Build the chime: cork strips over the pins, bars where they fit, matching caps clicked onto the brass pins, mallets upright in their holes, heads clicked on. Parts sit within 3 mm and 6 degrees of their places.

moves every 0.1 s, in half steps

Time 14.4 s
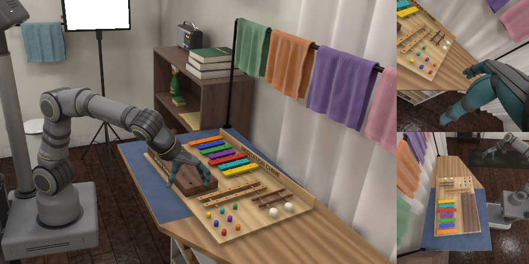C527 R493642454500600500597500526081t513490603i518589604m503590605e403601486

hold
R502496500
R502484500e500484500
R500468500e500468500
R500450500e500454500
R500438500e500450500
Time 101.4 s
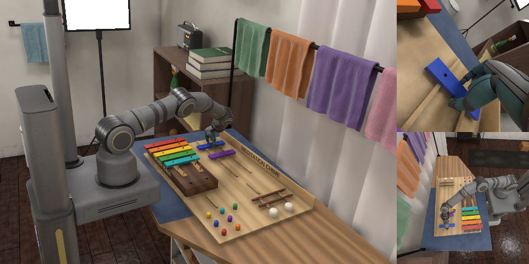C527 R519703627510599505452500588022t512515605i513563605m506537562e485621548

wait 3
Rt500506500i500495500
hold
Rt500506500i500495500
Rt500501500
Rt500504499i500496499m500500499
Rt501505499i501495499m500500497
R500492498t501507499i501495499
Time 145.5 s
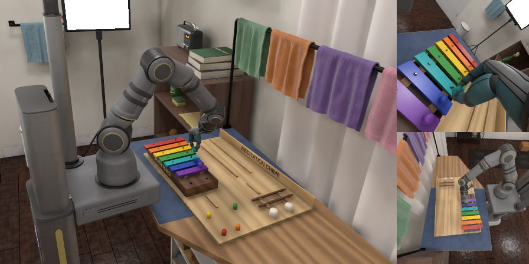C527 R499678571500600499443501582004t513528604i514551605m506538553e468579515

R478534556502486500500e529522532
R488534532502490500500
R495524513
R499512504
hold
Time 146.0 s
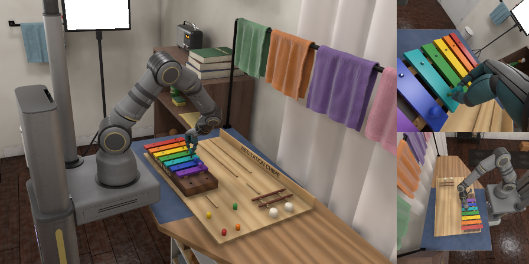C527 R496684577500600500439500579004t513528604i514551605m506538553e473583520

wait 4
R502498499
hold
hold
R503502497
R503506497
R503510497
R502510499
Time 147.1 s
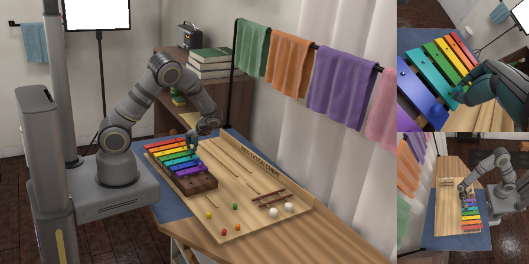C527 R496684576500600500439500579004t513528604i514551605m506538553e473583520

R502510499
R500508498
R500510500
R500510500
R500512500
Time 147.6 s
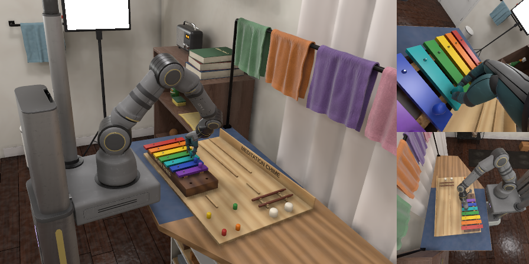C527 R497687576500600500439500579004t513528604i514551605m506538553e475584520

R500514498
R500512498
hold
hold
hold
Rt501505499i500495499
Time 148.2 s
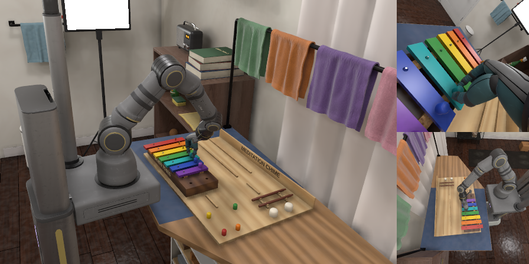C527 R496689576500600500439500579003t513528604i514551605m506538553e476585520

Rt500501500i500499500
Rt500499500i500501500
Rt500498500i500501500
Rt500498500i500502500
Rt500497500i500502500
Rt500495500i500505500m500499503
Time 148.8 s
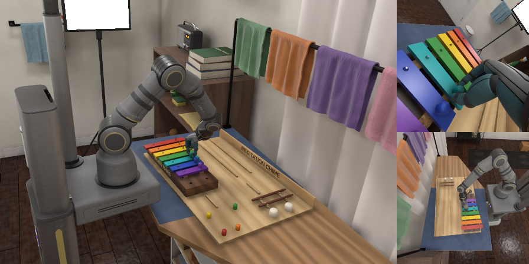C527 R497689576500600500439500579009t513525604i513555606m506538553e476585520

Rt500495500i500503500m500500505
Rm500500505
Ri499501500m500500505
R502494500m500500504
R502480500m500499503
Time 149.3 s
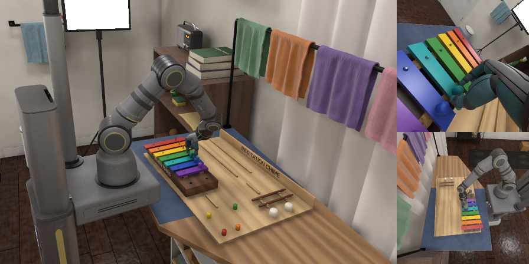C527 R497688576500600500439500579014t513521604i513558606m506537560e476585520

R503464495m500499503
R511452482500506500500m500500501
R522450460500512500500m500500501
R541460434500520500500
R555474411500526500500
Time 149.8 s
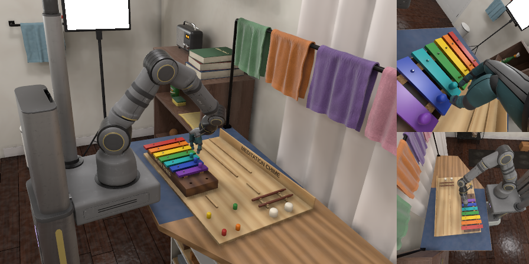C527 R501679569500600500445500584014t513521604i513558606m506536562e470581517

R565486397500532502500
R568494391500536502500
R569500389500538500500
R569504389500538500500
R567510389500540500500
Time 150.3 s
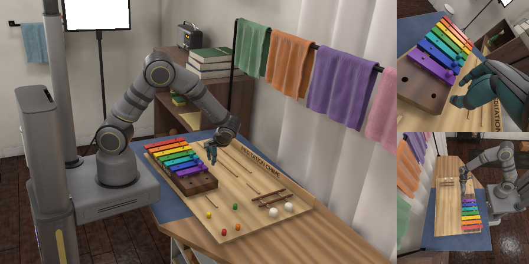C527 R516678545500600500470499596014t513521604i513558606m506536562e470580508

R566514391500540500500
R566520393498540500500
R565526395498538500500
R565536399498534500500
R558544409500532500500
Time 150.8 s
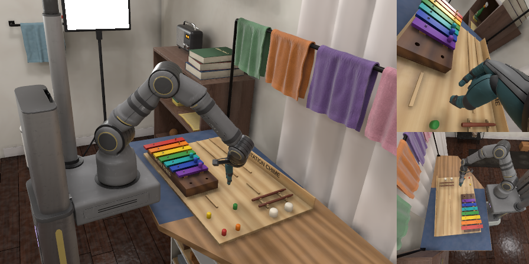C527 R531684522500600500499500600014t513521604i513558606m506536562e475585500

R547552427500526500500
R532552448500520500500
R518548469499514498500
R510538486499510498500
R503522497
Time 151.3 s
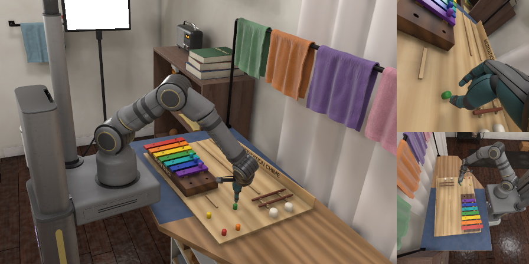C527 R537694513500600500512500599014t513521604i513558606m506536562e482592495

hold
R500502500
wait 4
R500500502
hold
hold
hold
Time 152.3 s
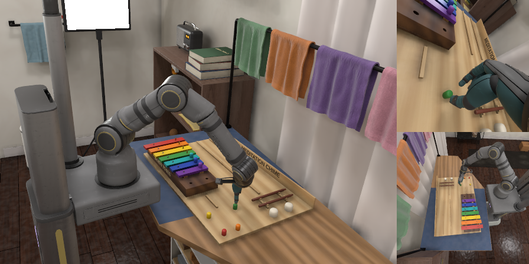C527 R537695513500600500513500599014t513521604i513558606m506536562e482593494

R500512502
R500526502
R500536502
R500536500
R500530500
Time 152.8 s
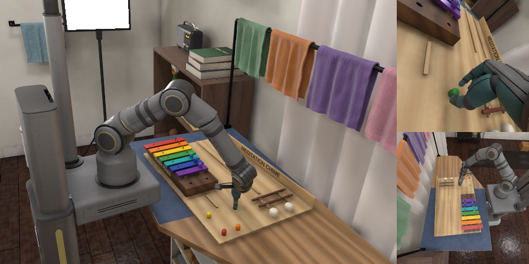C527 R537701513500600500513500599014t513521604i513558606m506536562e484596493

R500522500
R502512500
hold
R500502500
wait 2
Rt500503500i500496500
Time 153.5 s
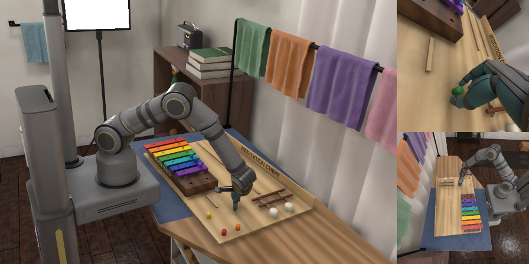C527 R537704513500600500513500599014t513521604i513558606m506536562e485598493

Rt500505500i500494500
Rt500505500i500494500
Rt500504500i501493500
Rt500504500i501493500
Rt500501500i501496500
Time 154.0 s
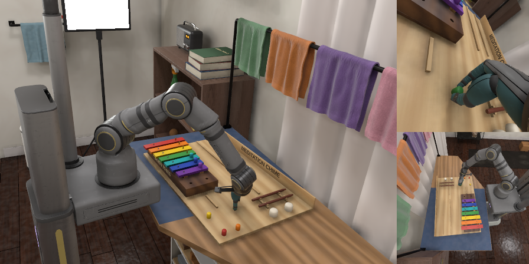C527 R537704513500600500513500599005t513526605i513551606m506536562e485598493

Rt500504499i501495498
Rt500509497i501492496m500500498
R500498500t501511496i501491496m500500497
R500486500t501511497i501490497
R500468502500498502500m500500497
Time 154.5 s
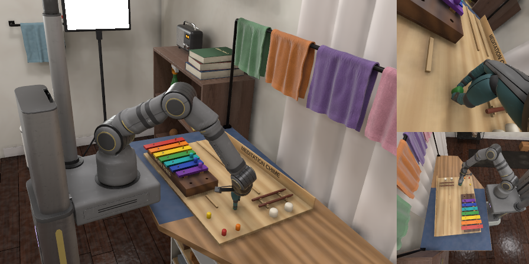C527 R537703513500600500513500599004t513527604i513550605m506537560e485597493

R499446506500494500500m500500497
R494430515500486500500
R481420534500478500500m500500497
R465416557500470500500
R451422581500464500500
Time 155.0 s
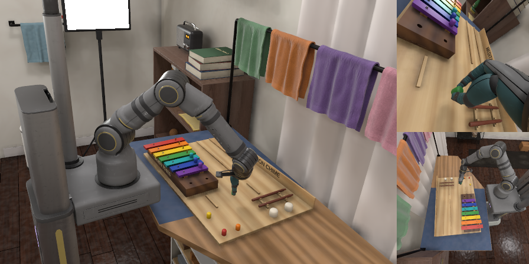C527 R534688518500600500501500600004t513527604i513550606m506537556e479589497

R443434595501460502500m500500498
R439450604501458502500
R436460608501456502500
R433470611500454500500m500501499
R433476611500454500500
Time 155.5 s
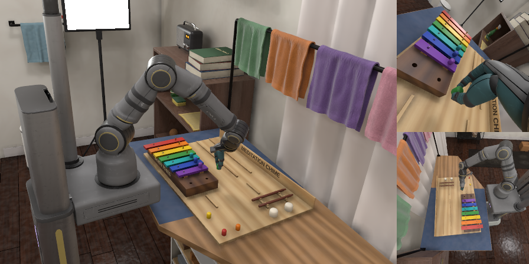C527 R520677540500600500469500595004t513527604i513550606m506537554e471581506

R433484613500454500500
R433490613501454502500e495498544
R433496613501454502500
R433502613502456500500
R433508611500460500500
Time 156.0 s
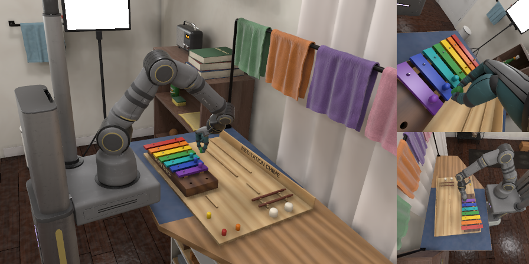C527 R504675565500600500438500579004t513527604i513550606m506538553e470580515

R436516608500462500500
R446524594500468500500
R454530577502474500500
R469534550502482500500
R483534529502490500500
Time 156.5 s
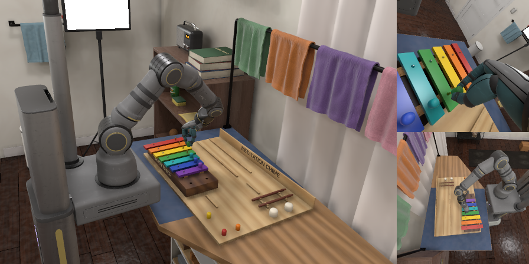C527 R492680585499600500421500562004t513527604i513550606m506538553e474586525

R495524511
R500512502500498500500
hold
hold
hold
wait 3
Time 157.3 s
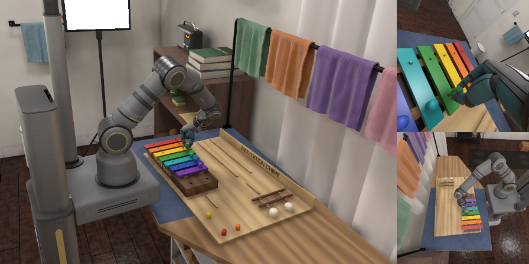C527 R492683586499600500420500560004t513527604i513550606m506538553e476588526

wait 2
R500502498
R500506498
R500510498
R500510498
R500508498
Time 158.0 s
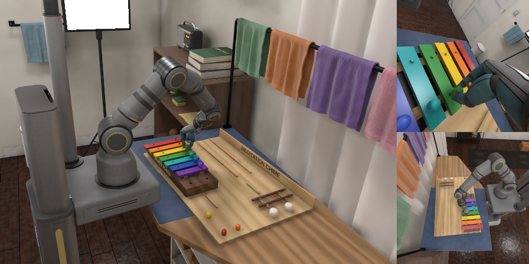C527 R492685586499600500420500560004t513527604i513550606m506538553e477588526

R500508498
R500508498
R500510500
R500512500
R502514500
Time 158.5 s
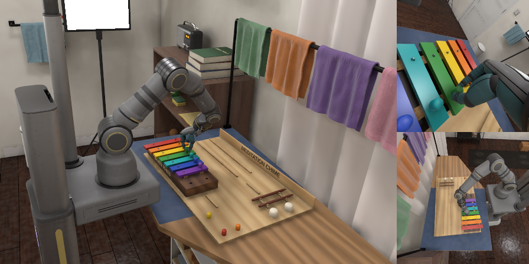C527 R491687586499600500420500560004t513527604i513550606m506538553e478589527

R500512498
R500508498
hold
hold
Rt501508498i501491497m500500499
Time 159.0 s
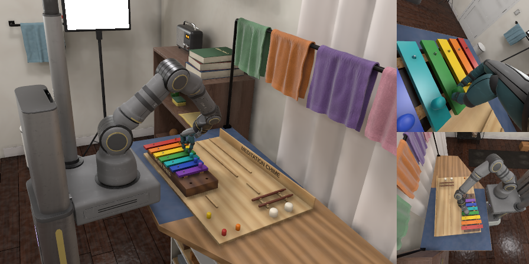C527 R492689586499600500420500560004t513527604i513550606m506538553e478590527

Rt501504499i501496499
Rt500499500i500501500m500500501
Rm500500501
Rt500498500i500502500
Rt500498500
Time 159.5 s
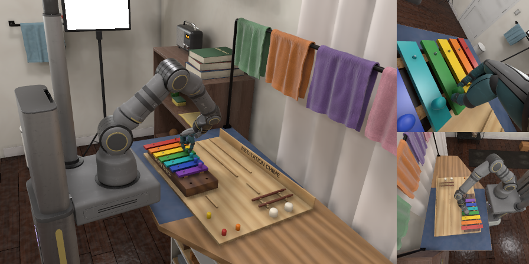C527 R492689586499600500420500560007t512525604i513552606m506538554e478590527

Rt500496500i499504500
Rt500495500i499507500m500500502
Rt500497500m500498504
Ri500503499m500499503
Rm500498504
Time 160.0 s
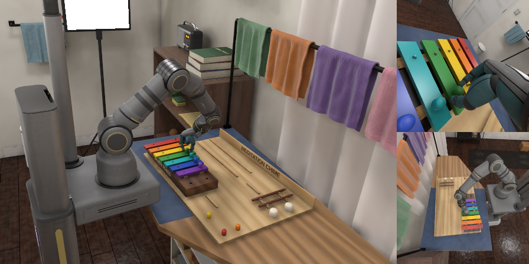C527 R492689586499600500420500560014t512521604i512558605m506536557e478590527

hold
Rm499500505
R500488500
R500472498
R503456486m500501501
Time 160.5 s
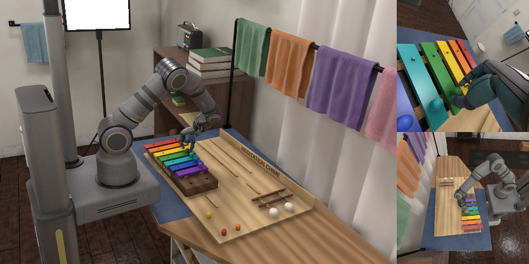C527 R491686586499600500420500560014t512521604i513559605m505536562e478589527

R507446471500504500500
R515452440500508500500
R522464411500510500500
R526478387500512500500
R531486376500514500500
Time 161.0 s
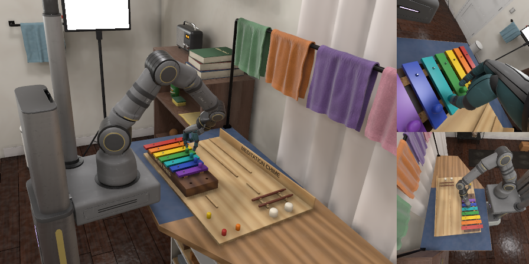C527 R496678569500600500424500565014t512521604i513559605m505536562e471582518

R530494371500516502500
R530498371500518502500
R530502371500518502500
R530506371498518500500
R530510371498518500500
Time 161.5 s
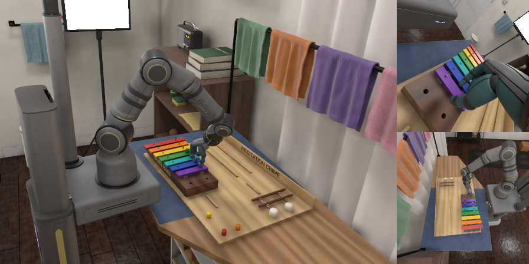C527 R503678541500600501434499575014t512521604i513559605m505536562e467578509

R530514373498520500500
R529518375500520500500
R531522376500518500500
R531530378498516500500
R529538384498516500500
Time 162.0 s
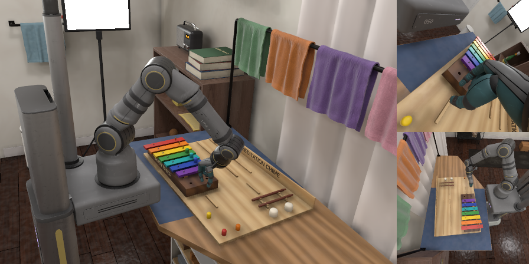C527 R509683513500600501445499584014t512521604i513559605m505536562e470581500

R523546399498514500500
R518552420500512500500
R513552448498508500500e533534477
R507548471e528528488
R502532490498502500500
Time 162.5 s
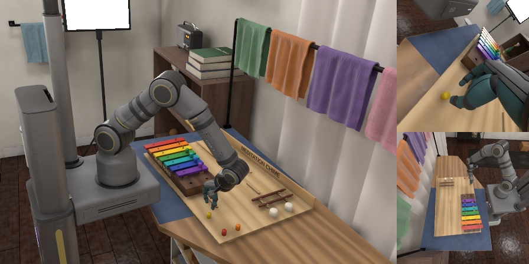C527 R513694499500600500451500587014t512521604i513559605m505536562e477589492

R500516498
hold
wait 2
R502500500
R502504500
R500516500
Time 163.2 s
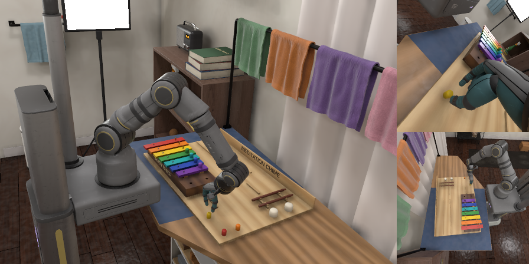C527 R513695499500600500451500587014t512521604i513559605m505536562e478590492

R500528500
R500536500
R500534500
R500528502
R500520502
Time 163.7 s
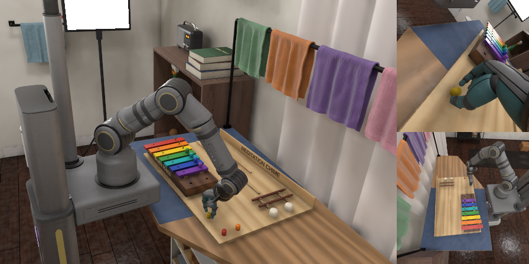C527 R513702499500600500451500587014t512521604i513559605m505536562e482594491

R502512500
hold
hold
hold
Rt500504500i500497500
Rt500505500i500496500
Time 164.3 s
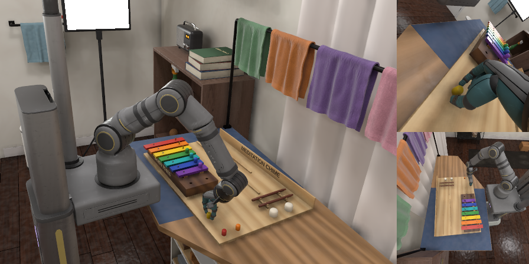C527 R513703499500600500451500587012t512522605i513557605m505536562e482595490

Rt500505500i500496500
Rt500504500i500496500
Rt500504500i500496500
Rt500504500i500496500
Rt500501500i500499500
Rt501504499i501496499m500500499
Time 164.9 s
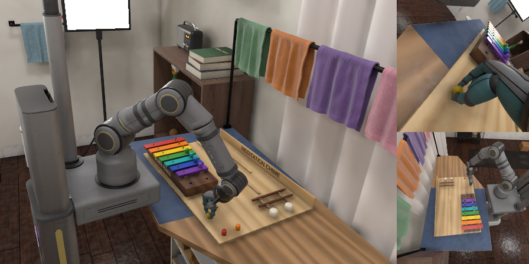C527 R513703499500600500451500587005t512527605i513553606m505536562e482595490

Rt501508497i501492497m500500497
Rt501509497i501491497
R500494500m500500497
R500482500t500506499i501495499m500500497
R500466502t500504499i501497499
